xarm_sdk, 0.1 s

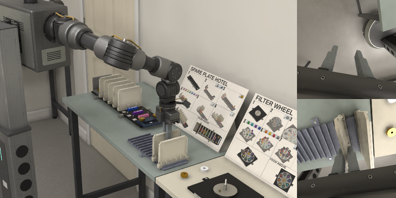R 263 -673 114, 0 0 -100, -18 -98 0, 7. L 394 390 198, 0 0 -100, -68 -73 0, 40. Base. Camera -912 -1887 947, 62 70 -37, 75 -66 0
right.set_servo_cartesian([263.1, -673.1, 113.6, 179.8, 0.1, -10.3])
right.set_gripper_position(57)
left.set_servo_cartesian([394.2, 390.2, 198.0, 180.0, 0.2, -43.2])
left.set_gripper_position(309)
base.move(0.0, 0.0, 0.0)

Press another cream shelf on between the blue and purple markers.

right.set_servo_cartesian([281.5, -633.0, 134.5, 179.9, 0.2, -10.2])
right.set_gripper_position(0)
left.set_servo_cartesian([394.1, 390.9, 197.8, 180.0, 0.1, -43.2])
base.move(-0.1, 0.0, 0.0)
